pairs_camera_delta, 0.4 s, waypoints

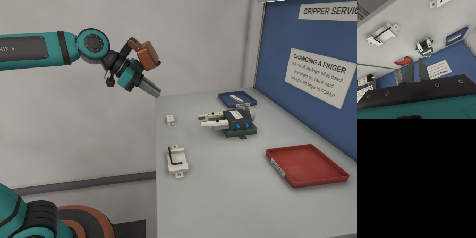R -72 -88 650, 76 52 39, 3 -62 78, 13. Base. Camera 1291, -6 -88 -47

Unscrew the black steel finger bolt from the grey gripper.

position x=+5 y=+72 z=-17 rotation rx=+26.1 ry=+18.0 rz=+22.9 | base forward=+1 left=+0 turn_left=+0.0
